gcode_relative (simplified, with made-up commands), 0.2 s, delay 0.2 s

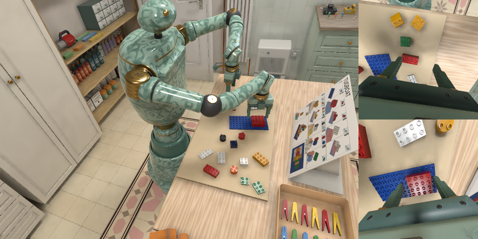R 552 6 56, 0 0 -100, 97 23 0, 78. L 389 126 116, 0 0 -100, 11 99 0, 80. Base. Camera 559 -859 834, -34 65 -68, 93 36 -13

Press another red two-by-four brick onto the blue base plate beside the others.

T1 G91 G1 X-18.1 Y-45.3 Z1.0 A0.1 B0.1 C7.2 S43.6
T2 G91 G1 X10.6 Y-10.3 Z-21.6 A-0.5 B-0.1 C0.0 S80.0
